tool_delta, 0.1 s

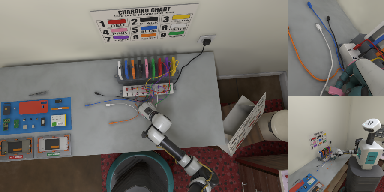R -10 1248 117, -3 100 2, -68 -3 73, 0, tips 16 36 105, 18 57 109, 7 45 62, -10 42 56, -22 42 51. Base. Camera 2091, -1 99 17, 100 1 0

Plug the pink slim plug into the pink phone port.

R501500495500500500500t502512495i502488493m500500500r500500500l500500500 B500500500
